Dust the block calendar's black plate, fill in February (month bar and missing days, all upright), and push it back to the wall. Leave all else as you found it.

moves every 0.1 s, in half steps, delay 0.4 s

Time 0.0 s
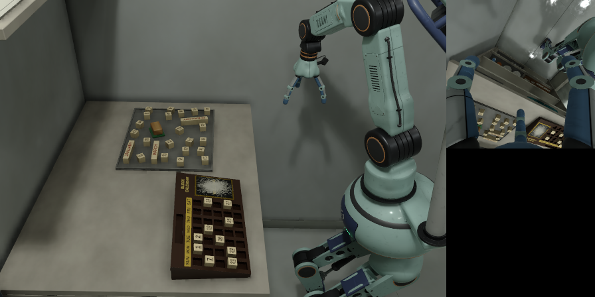C537 R581696596500600499508499400142t500418647i571541647m429541647e605592523

hold
R493500496500502500500
R484500490500504500500
R465498480500506500500
R446498467500510500500
R427498454500516500500
R413498445499518502500
R404498440499520502500
R404498440499520502500
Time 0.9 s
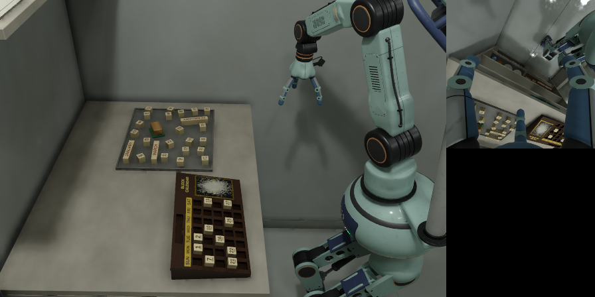C537 R575696593501600499504499400142t500418647i571541647m429541647e604592522

R404498440499520502500
R402496441499520502500
R404498440499520502500
R404498440499520502500
R404498440499520502500
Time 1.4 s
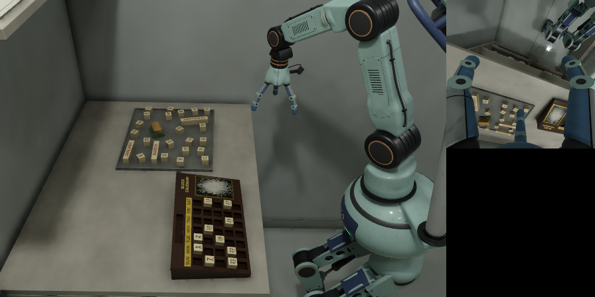C537 R551696577501600500486500401142t500418647i571541647m429541647e600593517

R402498439497520501500
R402498439497520501500
R404498442499520502500
R411498446499518502500
R425498453499516502500
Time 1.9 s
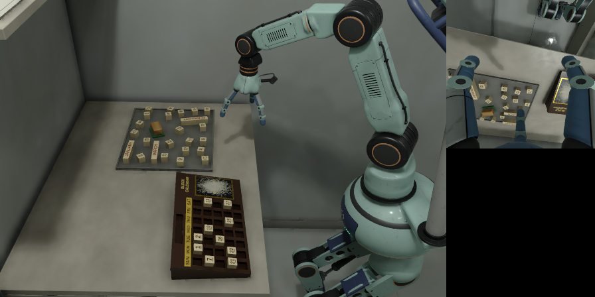C537 R524695561501600500467501406142t500418647i571541647m429541647e591596516

R444498466499512502500
R463498477499508502500
R481500487
hold
hold
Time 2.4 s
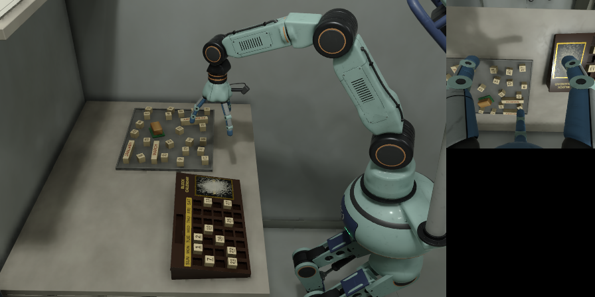C537 R500694546501600500451501413142t500418647i571541647m429541647e578603515

hold
B501499500
B502495500
B504490500
B507485500
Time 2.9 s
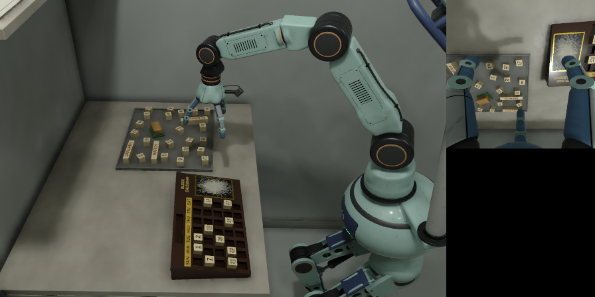C537 R497694544500600500449500414142t500418647i571541647m429541647e575605515

B509480500
B511475500
B512472499
B513470499
B514468500
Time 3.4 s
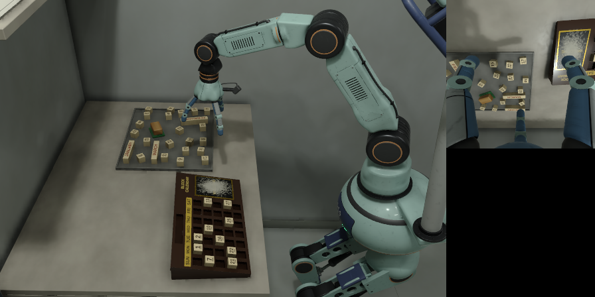C537 R494694548500600500449500414142t500418647i571541647m429541647e573605518

B516465500
B516464500
B516464500
B516464500
B516465499
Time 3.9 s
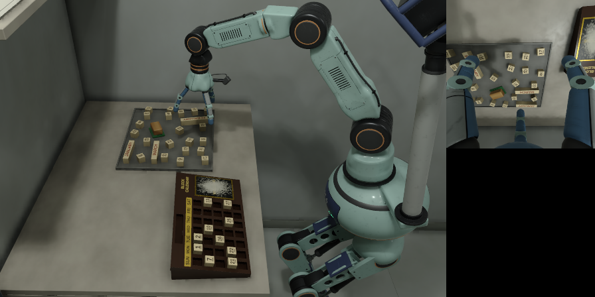C537 R486694564500600500449500414142t500418647i571541647m429541647e565605534

B515467499
B513469500
B512472500
B510477500
B509481500
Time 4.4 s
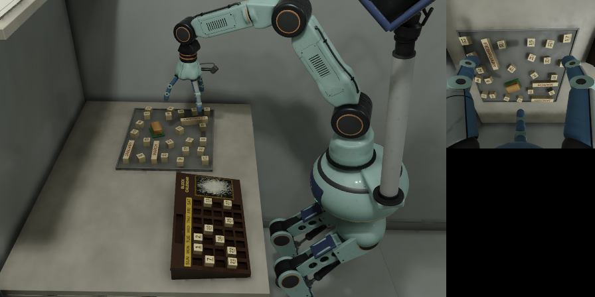C537 R476694584500600500449500414142t500418647i571541647m429541647e555605553

B507485500
B505489500
hold
hold
hold
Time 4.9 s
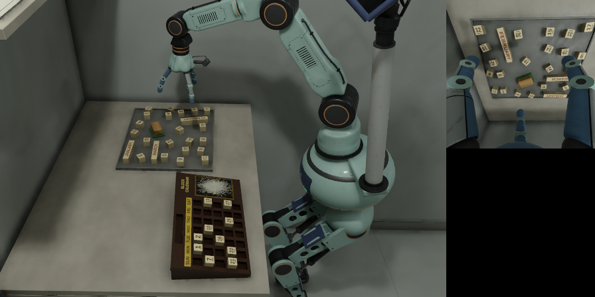C537 R469694597500600500449500414142t500418647i571541647m429541647e547605567

hold
hold
R492504499500504500500t500505500i495497500m505497500
R483508494500510500500t500512500i490494500m510494500
R470520490500520500500t500511500i490494500m510494500
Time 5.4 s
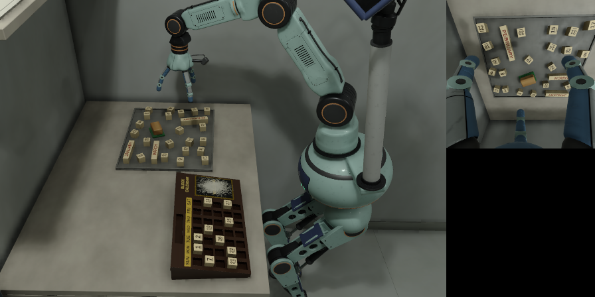C537 R468694599500600500449500414142t500418647i571541647m429541647e546605570

R458534488500530500500t500509499i491495499m509495499
R444550483500536500500t500506500i491495500m509495500
R437560481499542502500t500505500i490495500m510495500
R433564479499544502500t500506500i490494500m510494500
R435564480499544502500t500507500i490494500m510494500
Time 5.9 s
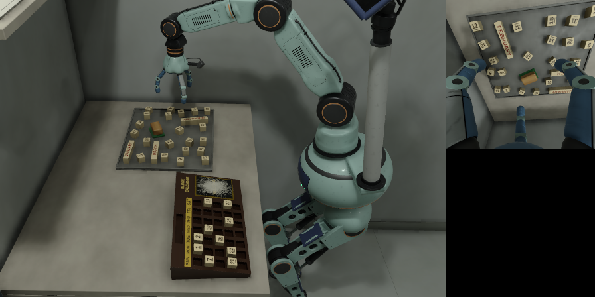C537 R463697597500600500440500420124t500430647i560535647m440535647e543608570

R443560483499538502500t500508500i490494500m510494500
R452554486499532502500t500508500i490494500m510494500
R466540488499524502500t500508500i490494500m510494500
R479528493499514502500t500509500i490494500m510494500
R490514499t500509500i495497500m505497500
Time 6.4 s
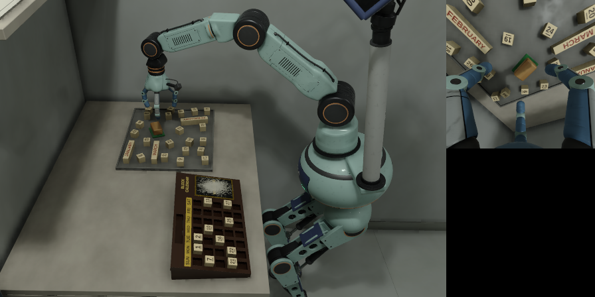C537 R446714592501600500413500450094t500440647i546526647m454526647e528624571

Rt500511500i495497500m505497500
R500500500500500500500t500512500
Rt500503500i495497499m505497499
Rt500511497i483490494m517490494
Rt500494500i493496500m507496500
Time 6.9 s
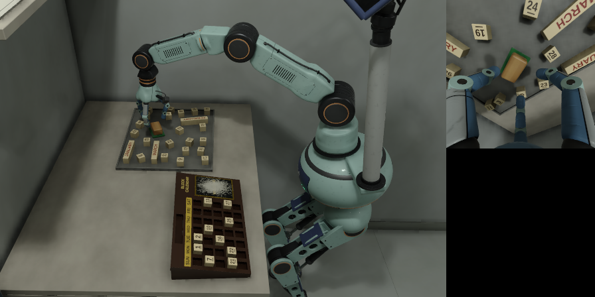C537 R439722590500600500407500464066t500454647i533519647m467519647e521635571

hold
hold
Rt500496500
hold
hold
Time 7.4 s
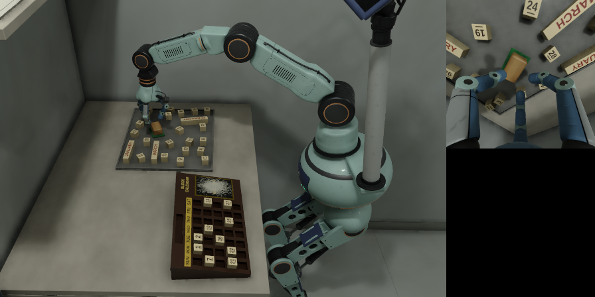C537 R439722590500600500407500464043t500461646i521512645m479512645e521635571

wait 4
R502516501500502500500
R504532499500504500500
R504538499
R502536501
R500526500
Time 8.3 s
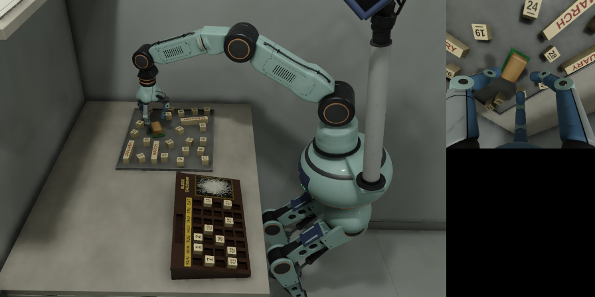C537 R439722590500600500407500464050t500455647i523513647m477513647e521635571

R500516500
R500508500
hold
hold
Rt500508500i496498500m504498500
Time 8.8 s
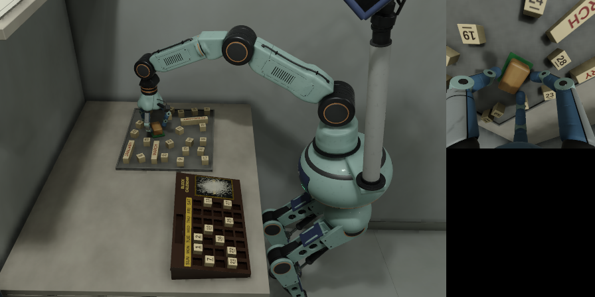C537 R440731590500600500406500466050t500455647i523513647m477513647e519637572

Rt500505502
Rt500505502
Rt500505501
Rt500508500
Rt500509499
Rt500508499i500499500m500498500
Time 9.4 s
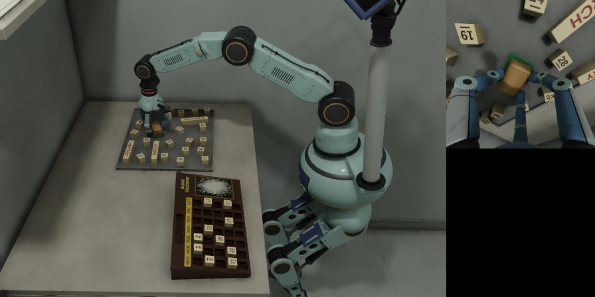C537 R440732590500600500406500466042t500460648i520512647m480512647e519638572

Ri500498499m500496499
Ri501496499m501494498
Ri501494499m501493498
Rm501493498
hold
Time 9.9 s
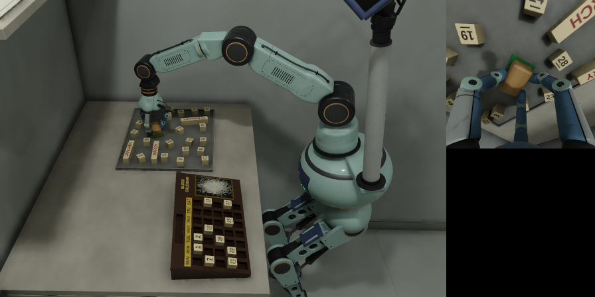C537 R440732590500600500406500466039t500465649i520513647m480513647e519638572

R500498500
R500482500
R501464498
R506458487502496501500
R515462474501490503500
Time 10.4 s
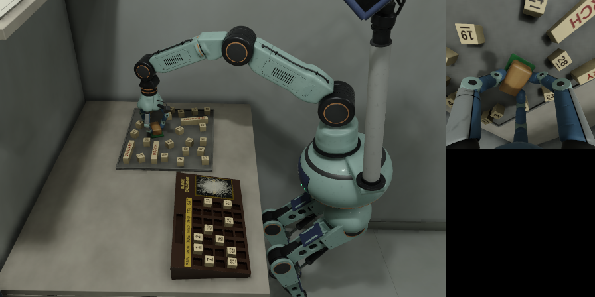C537 R440732590500600500406500466039t500464649i520512646m480512646e519638572

R529472453499482502500
R538478433499474502500
R549484411501466504500
R558488397501460504500
R562488392501458504500
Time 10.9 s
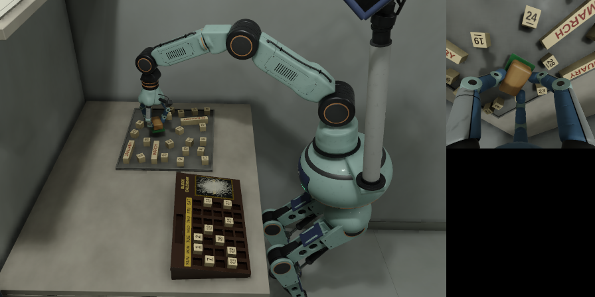C537 R442723586499600500408499461039t500464649i520511646m480512646e522631570

R562488392502458505500
R562490392502460505500
R562492392502460505500
R561492394502458505500
R561492394503458503500
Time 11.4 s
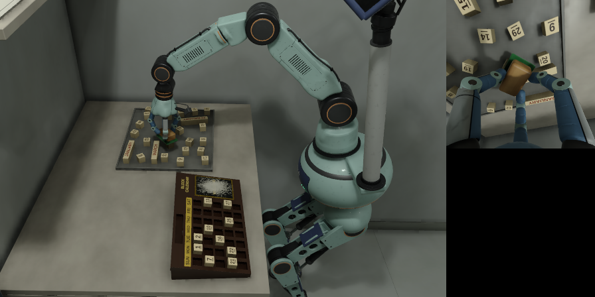C537 R457719560494600500427496431039t500464649i520511646m480512646e535614558

R562492392503458503500
R560494394502460505500
R560494394502460505500
R559496395505460504500
R553498406505464504500
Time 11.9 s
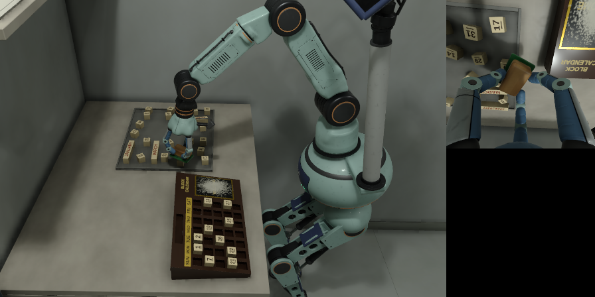C537 R474717530489599500460496408039t500464649i520511646m480512646e548603547

R545498423503470503500
R531500447501480503500
R520502467500488500500
R510502484500494500500
hold
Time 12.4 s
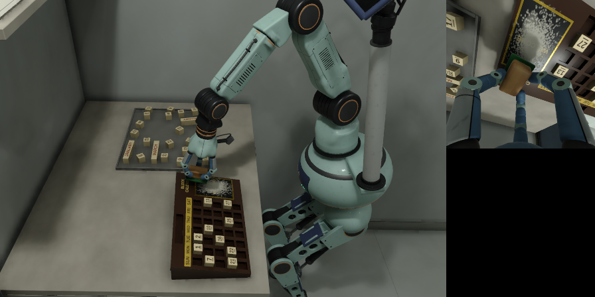C537 R490716502483599500496499400039t500464649i520511646m480512646e557599539

hold
hold
R501516503498500499500
R503530503
R501532503
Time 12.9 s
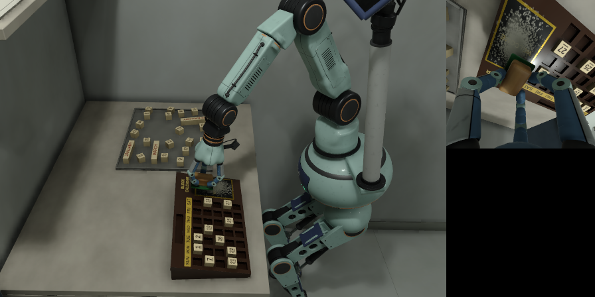C537 R494716496482598499504500400039t500464649i520511646m480512646e559598537

R497528503
R491516520
R491506539
R495506551
R504506550
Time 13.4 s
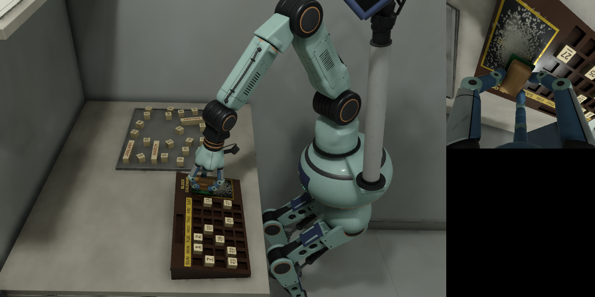C537 R494721497483599498505499400039t500464649i520511646m480512646e556600536

R525510532i500499501m500499501
R544514513
R560516504i500498501
R569518502i501496500m502497499
R568516504501500498500i502494500m502497499
